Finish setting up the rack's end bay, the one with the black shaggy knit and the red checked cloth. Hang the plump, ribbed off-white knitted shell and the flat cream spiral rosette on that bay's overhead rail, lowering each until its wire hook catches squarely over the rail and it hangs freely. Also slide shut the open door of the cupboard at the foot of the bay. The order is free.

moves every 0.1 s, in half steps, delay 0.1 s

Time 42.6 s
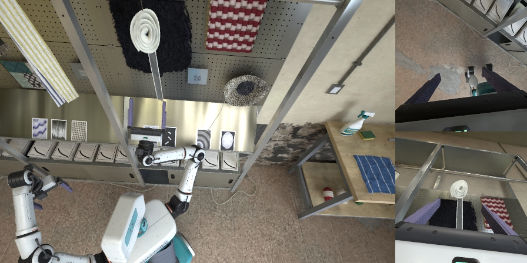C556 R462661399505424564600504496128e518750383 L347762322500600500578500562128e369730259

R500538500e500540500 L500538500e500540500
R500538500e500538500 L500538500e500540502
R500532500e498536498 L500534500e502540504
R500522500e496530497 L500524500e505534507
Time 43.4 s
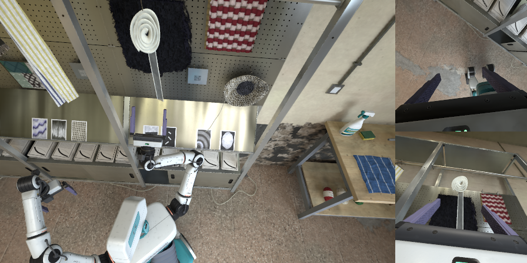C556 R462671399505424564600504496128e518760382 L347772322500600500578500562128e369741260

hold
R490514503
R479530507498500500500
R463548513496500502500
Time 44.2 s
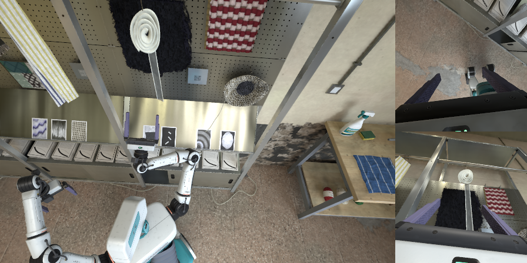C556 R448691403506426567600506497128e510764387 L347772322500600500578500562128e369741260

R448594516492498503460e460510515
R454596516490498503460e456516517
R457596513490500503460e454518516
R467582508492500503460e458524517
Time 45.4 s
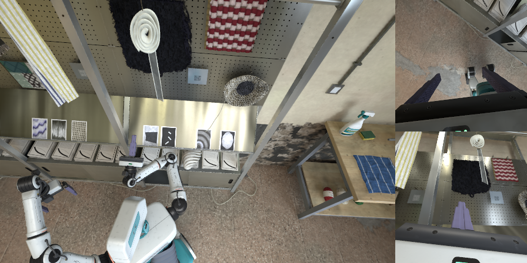C556 R429750410508444582599510497000e476814402 L347772322500600500578500562128e370740260

R489610511486502502500e481614478
R492612515484502500500e490620469
R496610515484500500500e499618460
R497610512484500500500e508616451
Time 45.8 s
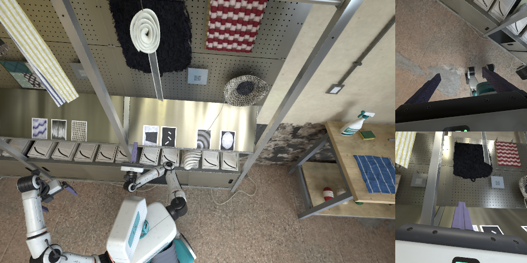C556 R427775412508454588599510496000e474840395 L347772322500600500578500562128e370741260

R498610514486500498500e519614441
R500610514486498498500e528608434
R502612514486498498500e533600425
R503610512486498498500e538592419
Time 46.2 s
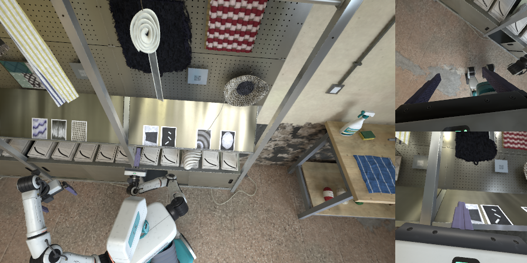C556 R427799416507464593600508496000e480864380 L347772322500600500578500562128e370741260

R503590510488498497500e532568430
R502546504e516532464
R500510500498500500500e503506492
hold
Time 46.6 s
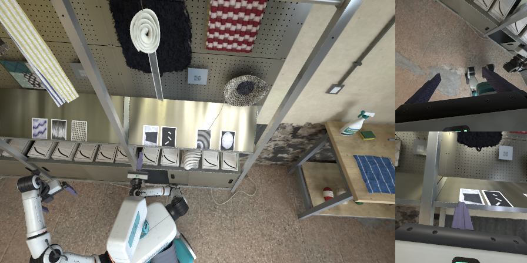C556 R428811417505469595600507497000e484873371 L347772322500600500578500562128e370741260

R500500500
R502522502496500500500
R505566505490498499500
R509600509486496498500
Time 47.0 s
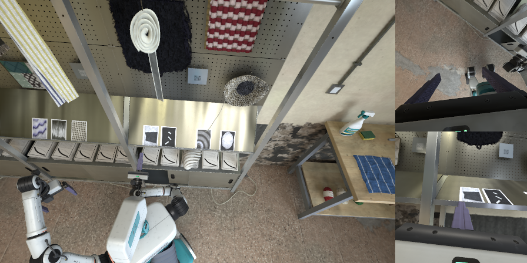C556 R428818417505473596600506497000e487875369 L347772322500600500578500562128e370741260

R513612508483496496500
R515612506481496496500e553518475
R517610504480498498500e550512478
R520610502480498498500
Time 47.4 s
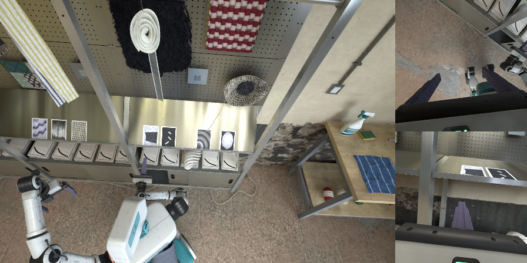C556 R431843419501486599600504499000e500879363 L347772322500600500578500562128e370741260

R522610499480498498500
R524610499479500496500
R526610499477500497500
R530610496476500499500
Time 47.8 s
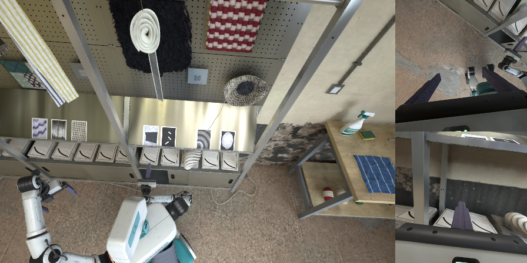C556 R437867418500501600600502500000e510881357 L347772322500600500578500562128e370740260

R532608494476502499500
R532608494476502499500e534500484
R534608494476502499500
R535606494476502499500
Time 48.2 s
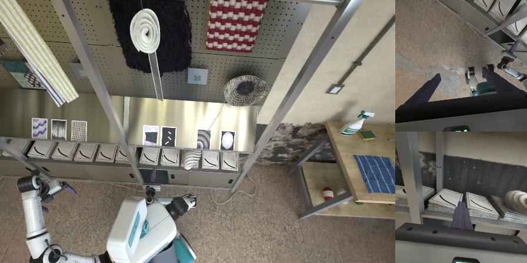C556 R444892417501519598600501498000e518881352 L347772322500600500578500562128e370741260

R537606493476502499500
R539606493476502499500
R542606495476502499500
R542604497476502499500
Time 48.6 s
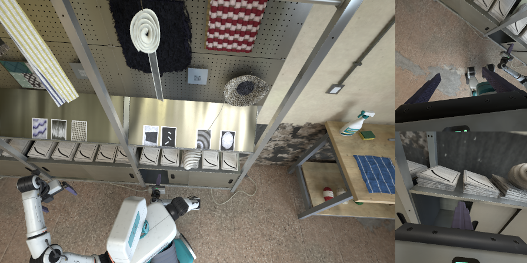C556 R453915416503537593600500497000e525880349 L347772322500600500578500562128e370741260

R544602501476502499500
R549600504476502499500
R552596510478500501500
R552590512480500502500
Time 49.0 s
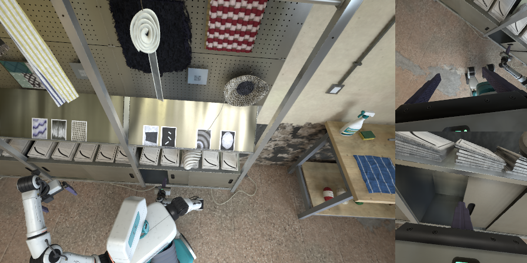C556 R463938417504552585600499496000e531877349 L347772322500600500578500562128e370741260

R548580512482500502500
R540564511486500502500
R529544509490500501500
R517526504494500501500
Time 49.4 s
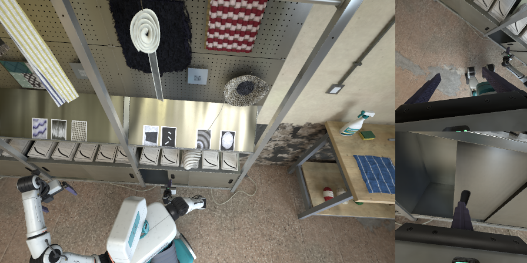C556 R472952419504561579600500496000e534875350 L347772322500600500578500562128e370741260

R506510501
hold
hold
R501502512504500500500
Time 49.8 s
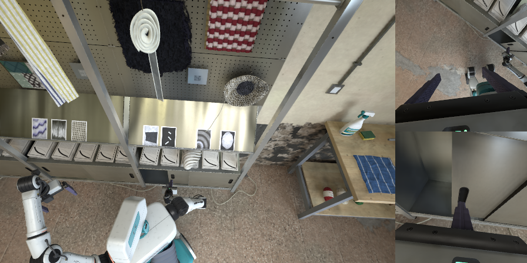C556 R473953420504561579600500496000e534875350 L347772322500600500578500562128e370741260

R503506526508500499500
R502508536512500499500
R503508540514498498500
R502504536
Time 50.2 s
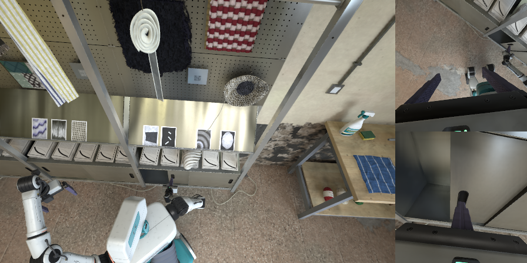C556 R474955427504555584600499496000e531876351 L347772322500600500578500562128e370741260

R502502530504500502500
R501500526
R498500520500500500500
R483500512
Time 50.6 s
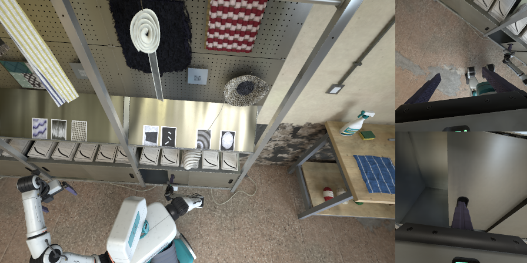C556 R474955433504553585600500496000e529876353 L347772322500600500578500562128e370741260

R465500506500498500500
R436498506
R416498506500496500500
R402498506500494502500
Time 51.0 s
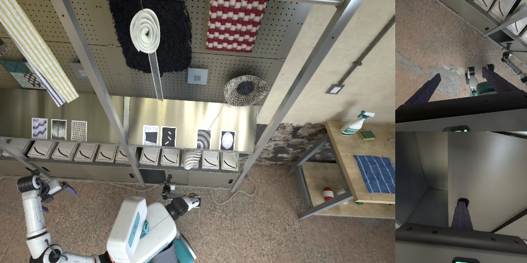C556 R463955434503553585600499497000e520880354 L347772322500600500578500562128e370741260

R398498506500494502500
R396498505500494500500
R396498505500494500500
R396498507498492502500
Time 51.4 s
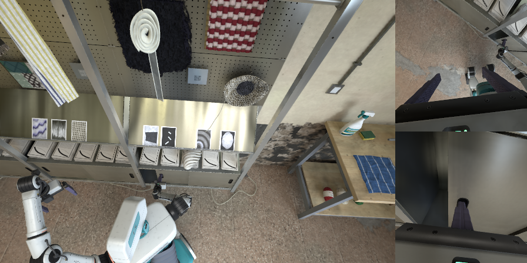C556 R442955434502553585600498499000e503883355 L347772322500600500578500562128e370741260

R398498506498492502500
R406498505500494502500
R416498504500494502500
R434498504500494502500
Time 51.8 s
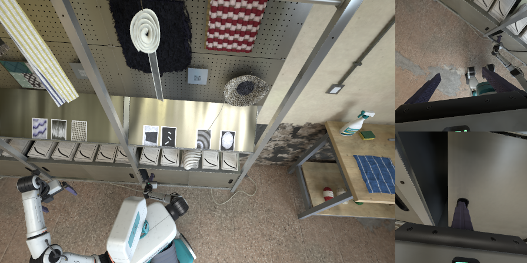C556 R423955435499553585600499502000e485882355 L347772322500600500578500562128e370741260

R448498504500494502500
R456498503
R458498503
R460498503500496502500
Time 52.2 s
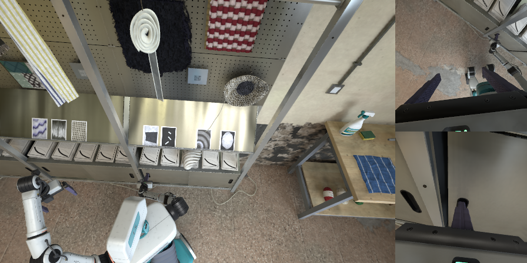C556 R414955436498553585600499503000e475880356 L347772322500600500578500562128e370741260

R466498502
R472498503498494502500
hold
hold
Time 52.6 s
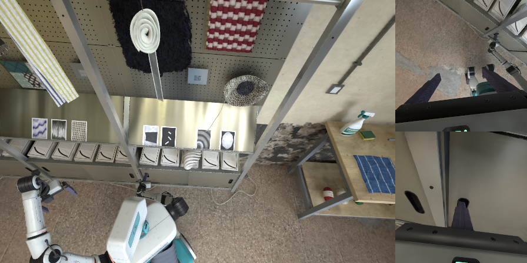C556 R413955436499553585600498503000e472879355 L347772322500600500578500562128e370741260

R488498497
R501496488
R508490463 L500500500
R513480440502498500500
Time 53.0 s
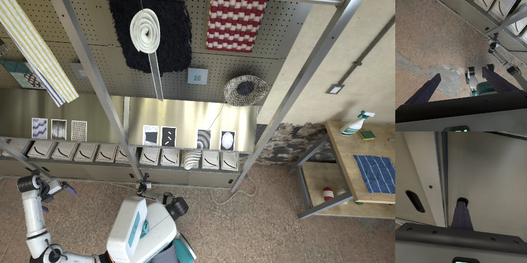C556 R413954432496553584600500505000e478881354 L347772322500600500578500562128e370741260

R530460436506502497500
R543438440509506495500
R554424449511508493500
R559418459513508490500
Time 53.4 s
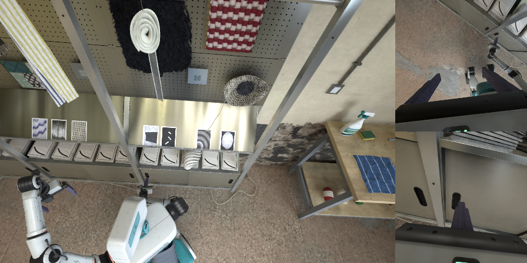C556 R422942419500549587600496502000e492885348 L347772322500600500578500562128e370741260

R563416470513508490500
R564412478513508490500
R565410488513508490500
R566410496513510490540
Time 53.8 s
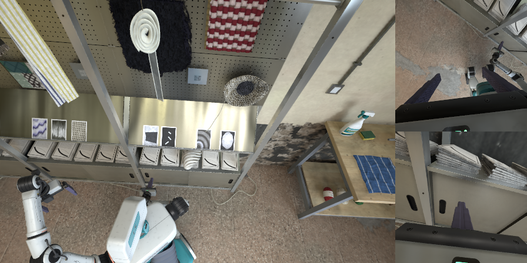C556 R436923413507541591599490497000e505885347 L347772322500600500578500562128e370741260

R567412506513512490540e540490515
R568412512513512488540
R571414518510514487540e531492506
R571416524508516487540e524500479
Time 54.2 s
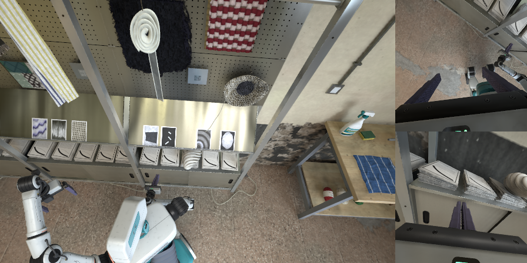C556 R451903415518533593598482487025e514883349 L347772322500600500578500562128e370741260

R570418528508516487540e514506462
R570420530506518487540e501510458
R573420533507520489540e487512459
R573424537505522489540e478510472
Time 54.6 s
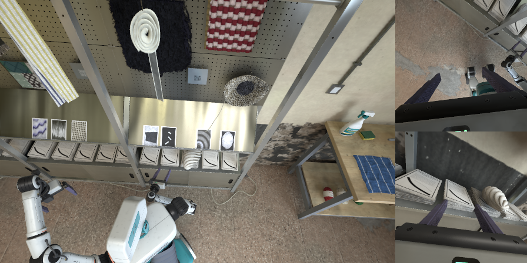C556 R467885422533526591593475474105e515885341 L347772322500600500578500562128e370741260

R573430539503524490523e468508488
R576434543499526490500e463506509
R580448545493530493500e452506516
R582464546490532497500e451500530
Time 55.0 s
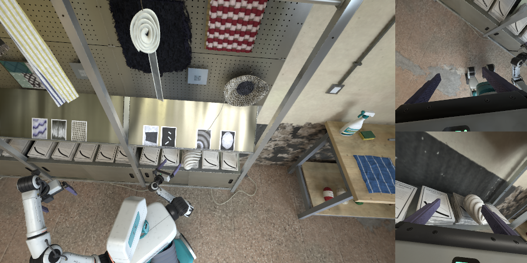C556 R484871432552525581584468456128e506887341 L347772322500600500578500562128e370741260

R576486545482528502500
R570506544476524505500
R561518541473520509500
R551524536474516515500
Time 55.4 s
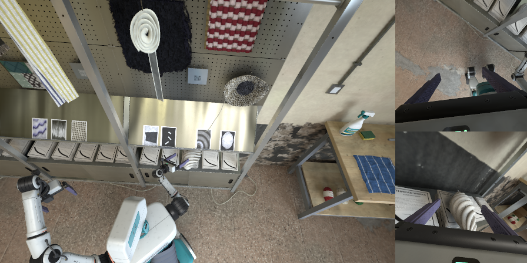C556 R500871442565540564576462447128e499884352 L347772322500600500578500562128e370741260

R540526529476514517500
R533524524478510515500
R522516517483506512500
R513510510491504507500
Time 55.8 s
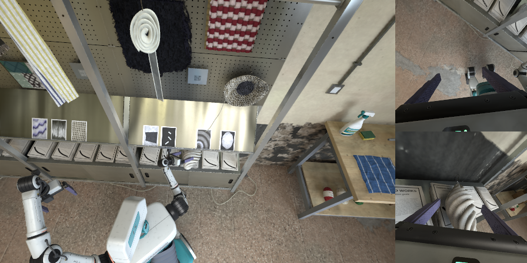C556 R507876447564557551576462447128e495881360 L347772322500600500578500562128e370741260

R507504505496502502500
hold
hold
hold
R511510509502500502500
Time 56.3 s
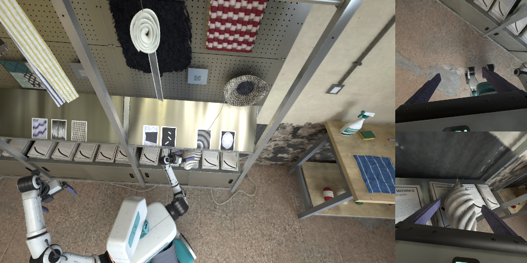C556 R508877448564559549576462447128e495880361 L347772322500600500578500562128e370741260

R524520517
R531526522502502504500
R529528523
R527526521
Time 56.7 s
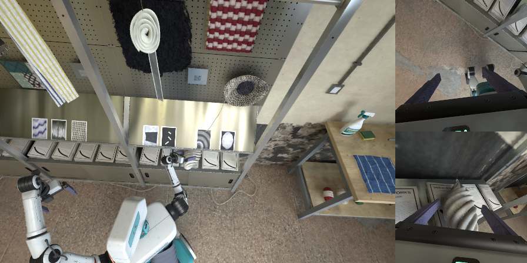C556 R514881452563560549576464446128e498881361 L347772322500600500578500562128e370741260

R525524519
R522520517
R518516514
R509508509
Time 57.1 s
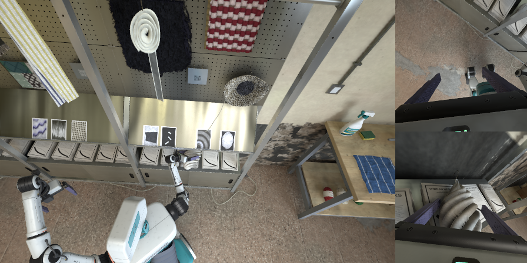C556 R519886456563560549576464446128e501880361 L347772322500600500578500562128e370741260

R504502503
hold
R500500498500500500460
R500500498500500500460
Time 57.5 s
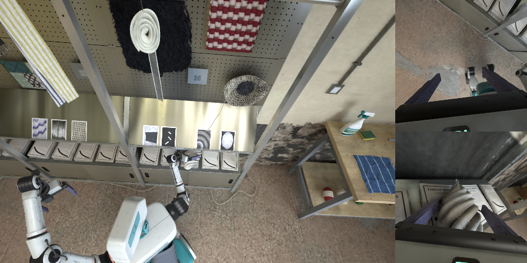C556 R520887457563560549576464446128e501880361 L347772322500600500578500562128e370741260

R500500500500500500460
hold
R500500500500500500467
hold
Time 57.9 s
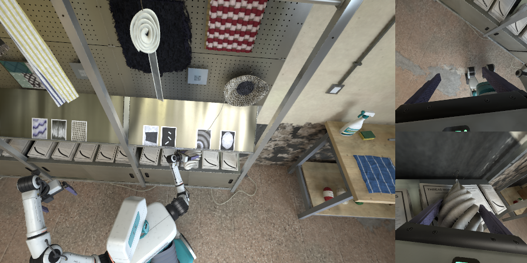C556 R520887456563560549576464446110e501881361 L347772322500600500578500562128e370741260

hold
hold
hold
hold
